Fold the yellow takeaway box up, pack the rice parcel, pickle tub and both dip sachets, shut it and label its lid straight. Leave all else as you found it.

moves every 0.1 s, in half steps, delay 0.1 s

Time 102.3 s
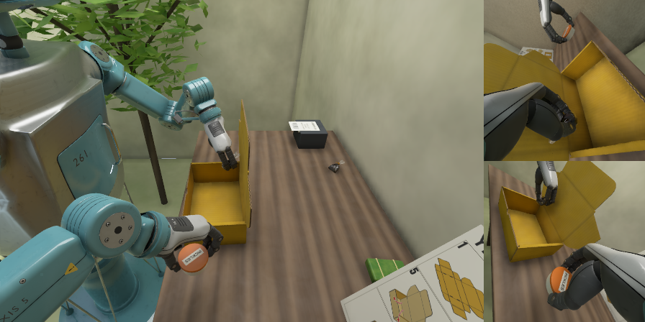C536 R477607317500600501580500560049t515514624i521577625m504578626e418561240 L489615394523597512455500589012t516467624i521441625m504441625e431606459

L499590503
L498572501
L499552498
L500526500t499500500i500499500m500498500
Lt500507500i500492500m500491500
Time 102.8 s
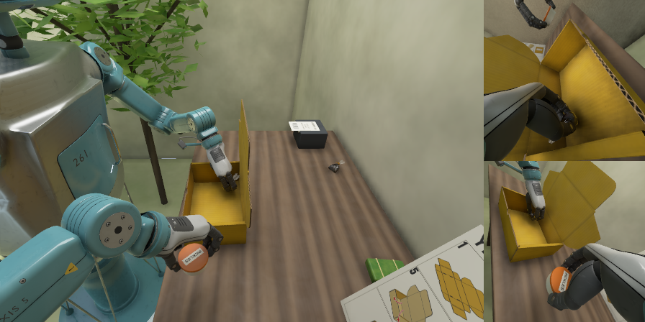C536 R477607317500600501580500560049t515514624i521577625m504578626e418561240 L488634394523597512455500589012t515467624i521441625m504441625e423610460

L500500500t500512500i500487500m500487500
Lt500512500i500488500m500488500
Lt500507500m500493500
Li500497500
hold
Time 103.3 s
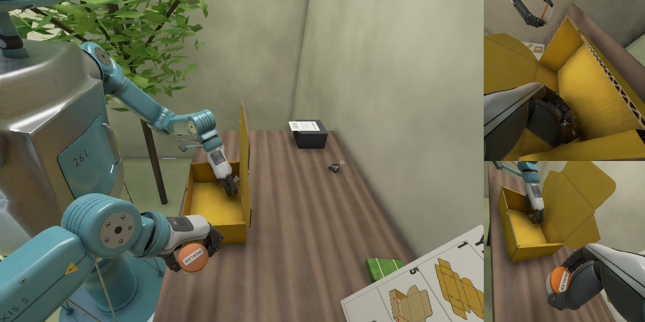C536 R477607317500600500580500560049t515514624i521577625m504578626e418561240 L488634394523597512455500589037t515479624i521427625m504427625e423610460

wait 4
R501500508
R503502544
R504502585498502501500e581540545 L500496500
R505502604 L501480502
R505500608499502498500i499494500m501495499 L501460502
